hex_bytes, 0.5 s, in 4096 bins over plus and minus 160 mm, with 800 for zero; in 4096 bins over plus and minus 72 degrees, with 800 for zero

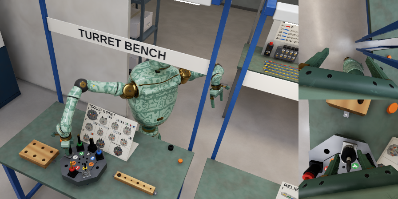R -444 1364 1113, 0 100 0, -7 0 100, 51. L 593 1181 1476, 25 94 -21, -68 1 -74, 110. Base. Camera 1511, 4 63 78, 100 -7 0

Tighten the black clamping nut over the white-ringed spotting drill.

7F98068057F480817588F800800800800800800000800800800
